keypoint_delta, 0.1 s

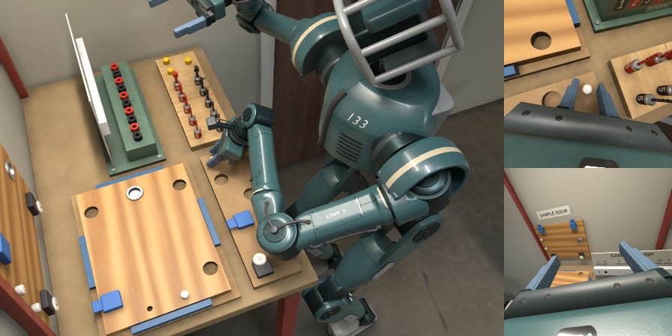R -192 694 943, -84 7 -55, -55 -5 83, 110. L -108 1057 833, -58 81 8, 15 0 99, 34. Base. Camera 1079, 0 80 60, 100 0 0

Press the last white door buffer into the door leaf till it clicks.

R500500500 L500500499495499469505500535
